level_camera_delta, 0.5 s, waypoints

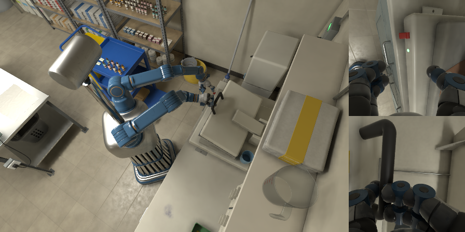R 175 1121 661, 98 13 -15, 12 -99 -4, 9, tips 0 -51 117, 15 -20 88, -18 -20 86. L 160 1346 908, 40 89 -23, 77 -46 -45, 66, tips 0 45 116, 15 -43 117, -15 -43 117. Camera 2383, -8 89 45, 100 9 0

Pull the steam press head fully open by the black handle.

R534447480501499495491t500532495i500500500m499506512 L501500498500500500500t500500500i500500500m500500500
